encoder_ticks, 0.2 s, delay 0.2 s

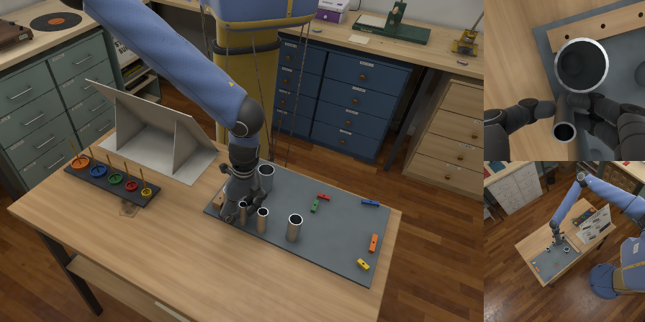R joints 91 39 -124 97 -56 -4 30, 744 -283 50, 1 1 -100, -44 90 0, 15, tips 0 -22 159, 15 13 160, -15 18 160. Torso joints 921. Base. Camera 1317 -474 853, -68 22 -70, 28 96 3
3081,2493,632,3149,1415,2006,2391,15,0,-22,159,15,13,160,-15,18,160,921,0,0,2048

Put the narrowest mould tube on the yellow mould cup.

3082,2494,632,3150,1414,2007,2390,0,0,-14,155,15,9,157,-15,10,158,921,0,0,2048
